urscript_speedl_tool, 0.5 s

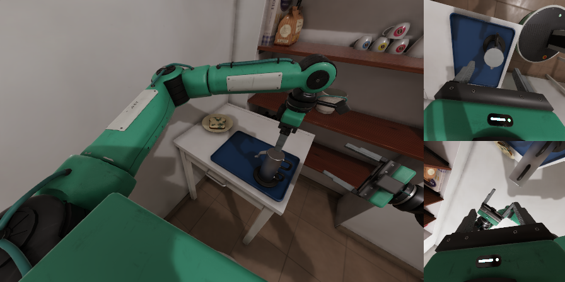R 369 327 258, -64 0 77, -55 70 -46, 86. L 238 323 346, 1 100 0, -60 0 -80, 88. Base. Camera 560, 0 69 72, 100 0 0

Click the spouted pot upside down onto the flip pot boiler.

speedl(in_tool([0.000, 0.000, 0.000, 0.00, 0.00, 0.00]), a=5) # right
rq_move(55) # right
speedl(in_tool([0.001, 0.000, -0.005, 0.00, 0.00, 0.00]), a=5) # left
rq_move(50) # left
set_base([0.000, 0.000, 0.000])
